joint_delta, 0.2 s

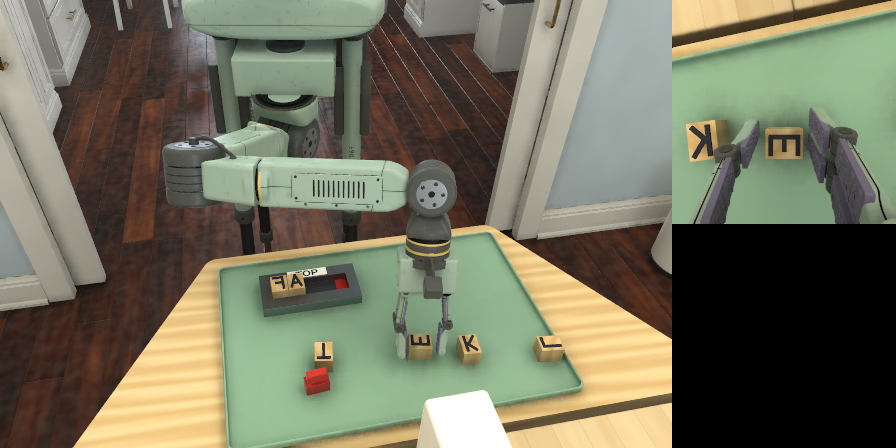R joints 24 111 -80 105 -89 91 83, 711 245 44, 37 0 -93, -1 -100 0, 48. Torso joints 565. Base. Camera 1259 126 750, -76 -2 -65, -2 100 0

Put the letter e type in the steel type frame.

R497502498498500503499460 B500500500
